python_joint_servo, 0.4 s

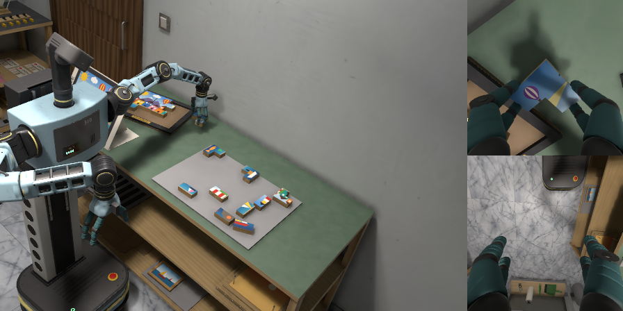R joints 113 48 -97 101 -73 97 144, 464 -192 289, 0 0 -100, 0 100 0, 112, tips 19 -66 131, 19 66 131, -19 66 131, -19 -66 131. L joints 59 105 -112 42 -42 64 -110, 79 790 71, 0 1 -100, 83 -56 0, 74, tips 19 45 131, 19 -45 131, -19 -45 131, -19 46 131. Torso joints 700. Base. Camera 1187 -817 1301, -38 71 -59, 82 56 15
right.servo_j([1.972, 0.832, -1.691, 1.768, -1.271, 1.692, 2.510])
right.gripper.move(0.112)
right.move_thumb(0.019, -0.066, 0.131)
right.move_index(0.019, 0.066, 0.131)
right.move_middle(-0.019, 0.066, 0.131)
right.move_ring(-0.019, -0.066, 0.131)
left.servo_j([1.028, 1.830, -1.962, 0.728, -0.725, 1.123, -1.927])
left.gripper.move(0.074)
left.move_thumb(0.019, 0.045, 0.131)
left.move_index(0.019, -0.045, 0.131)
left.move_middle(-0.019, -0.045, 0.131)
left.move_ring(-0.019, 0.046, 0.131)
torso.move(0.700)
base.move(0.000, 0.000, 0.000)

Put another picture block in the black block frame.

right.servo_j([1.976, 0.836, -1.689, 1.780, -1.269, 1.693, 2.518])
left.servo_j([1.034, 1.832, -1.972, 0.725, -0.717, 1.123, -1.935])
left.gripper.move(0.059)
left.move_thumb(0.019, 0.038, 0.132)
left.move_index(0.019, -0.033, 0.131)
left.move_middle(-0.019, -0.032, 0.131)
left.move_ring(-0.019, 0.033, 0.131)
base.move(-0.070, 0.017, -0.003)
